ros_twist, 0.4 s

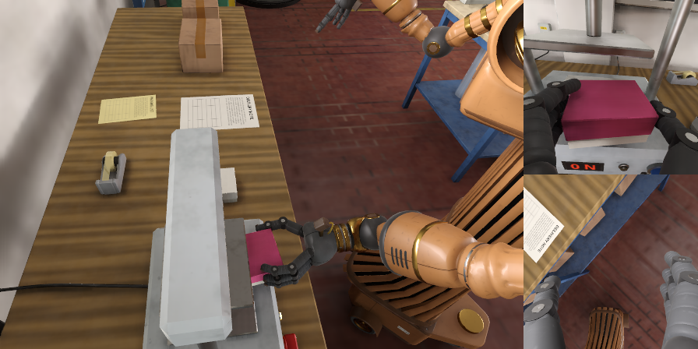R 684 -243 265, 38 16 -91, 4 -99 -16, 126, tips 0 -75 145, 23 74 147, 0 74 147, -23 74 147. L 328 628 181, 70 70 -16, 71 -71 0, 97, tips 0 58 145, 23 -45 147, 0 -57 146, -23 -57 146. Camera 163 910 807, 37 -54 -76, -80 -60 4

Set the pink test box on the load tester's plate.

right_twist: {linear: {x: 0.000, y: 0.000, z: 0.000}, angular: {x: 0.00, y: 0.00, z: 0.00}}
right_gripper: {position: 0.126}
right_thumb: {thumb_x: 0.000, thumb_y: 0.000, thumb_z: 0.000}
right_index: {index_x: 0.000, index_y: 0.000, index_z: 0.000}
right_middle: {middle_x: 0.000, middle_y: 0.000, middle_z: 0.000}
right_ring: {ring_x: 0.000, ring_y: 0.000, ring_z: 0.000}
left_twist: {linear: {x: 0.045, y: 0.094, z: -0.026}, angular: {x: 0.02, y: -0.02, z: 0.00}}
left_gripper: {position: 0.082}
left_thumb: {thumb_x: 0.000, thumb_y: 0.000, thumb_z: 0.000}
left_index: {index_x: 0.000, index_y: 0.000, index_z: 0.000}
left_middle: {middle_x: 0.000, middle_y: 0.000, middle_z: 0.000}
left_ring: {ring_x: 0.000, ring_y: 0.000, ring_z: 0.000}
